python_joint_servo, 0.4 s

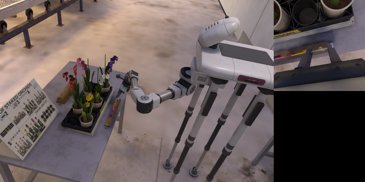R joints -54 89 98 127 120 77 -77, 709 -64 78, 42 0 -91, 0 -100 0, 44. Torso joints 678. Base. Camera 448 1187 1107, 8 -79 -61, -97 -19 13
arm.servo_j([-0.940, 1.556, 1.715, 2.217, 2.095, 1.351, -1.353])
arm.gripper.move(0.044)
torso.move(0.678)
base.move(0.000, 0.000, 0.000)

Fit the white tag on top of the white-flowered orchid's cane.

arm.servo_j([-0.951, 1.631, 1.575, 2.201, 1.940, 1.395, -1.284])
arm.gripper.move(0.037)
